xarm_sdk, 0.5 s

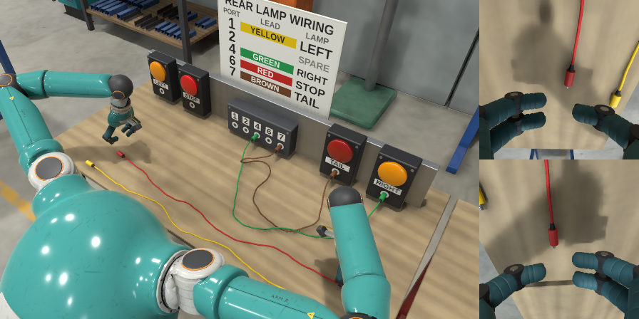R 375 -466 71, 0 -28 -96, 100 -1 1, 26, tips 0 -22 130, 12 21 131, -12 21 131. L 388 378 77, 0 29 -96, -100 3 1, 26, tips 0 22 130, 12 -21 131, -12 -21 131. Base. Camera -180 -530 930, 58 42 -69, 59 -81 0
right.set_servo_cartesian([374.6, -465.7, 71.2, 179.5, 16.5, 89.0])
right.set_gripper_position(177)
right.move_thumb(0.0, -22.1, 129.8)
right.move_index(11.5, 21.2, 130.8)
right.move_middle(-11.5, 21.3, 130.9)
left.set_servo_cartesian([388.1, 378.5, 77.0, 179.4, 16.7, -91.8])
left.set_gripper_position(176)
left.move_thumb(0.0, 22.3, 129.7)
left.move_index(11.5, -20.8, 130.6)
left.move_middle(-11.5, -21.2, 130.6)
base.move(0.0, 0.0, 0.0)

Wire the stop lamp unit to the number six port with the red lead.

right.set_servo_cartesian([363.8, -472.1, 58.7, 179.4, 16.5, 88.8])
right.move_thumb(0.0, -22.1, 129.7)
right.move_index(11.5, 21.3, 130.7)
right.move_middle(-11.5, 21.4, 130.8)
left.set_servo_cartesian([379.9, 393.4, 60.6, 179.4, 16.9, -91.4])
left.set_gripper_position(178)
left.move_thumb(0.0, 22.4, 129.6)
left.move_index(11.5, -21.5, 130.6)
left.move_middle(-11.5, -21.3, 130.6)
base.move(-0.1, 0.0, 0.0)
